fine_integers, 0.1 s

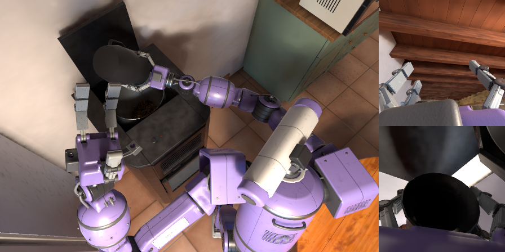R 472 584 1259, 16 98 15, -81 21 -55, 119. L 16 413 1765, 27 -33 90, -90 -42 11, 128. Camera -160 255 2143, 41 6 -91, 9 -100 -2
47200,58449,125943,-12249,7918,6762,11936,1593,41309,176513,5007,-1615,19483,12800

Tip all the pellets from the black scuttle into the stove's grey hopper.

46772,58422,126144,-12430,7508,6462,9833,1532,41226,176537,5007,-1622,19483,12800
